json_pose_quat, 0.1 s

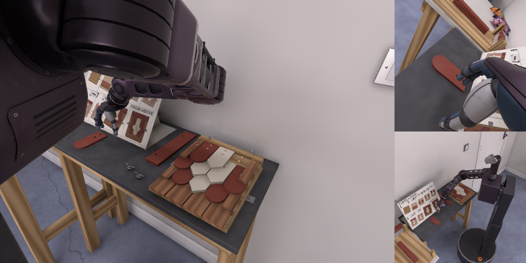R 454 115 85, -1 1 -100, 38 93 0, 63, tips 12 2 104, 20 77 105, 5 77 106, -8 34 56, -18 33 49. Base. Camera -153 -272 475, 86 11 -50, 16 -98 6
{"arm": {"position": [0.454, 0.115, 0.085], "rotation": [0.007, -0.193, -0.981, -0.002], "gripper": 0.063, "thumb": [0.012, 0.002, 0.104], "index": [0.020, 0.077, 0.105], "middle": [0.005, 0.077, 0.106], "ring": [-0.008, 0.034, 0.056], "little": [-0.018, 0.033, 0.049]}, "base": [0.000, 0.000, 0.000]}

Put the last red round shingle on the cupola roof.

{"arm": {"position": [0.459, 0.166, 0.071], "rotation": [0.004, -0.193, -0.981, -0.001], "thumb": [0.013, 0.001, 0.104], "middle": [0.006, 0.077, 0.106]}}
